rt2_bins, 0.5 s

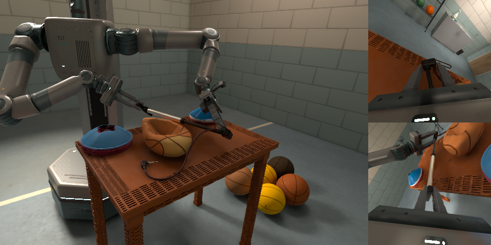R 230 332 709, -6 89 -46, 53 -36 -77, 17. L 430 700 691, 82 32 -48, 57 -47 67, 50. Camera 1219 564 1021, -93 -2 -36, -4 100 4

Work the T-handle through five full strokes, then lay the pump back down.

0 180 209 127 128 128 128 254 129 128 128 128 128 128 175
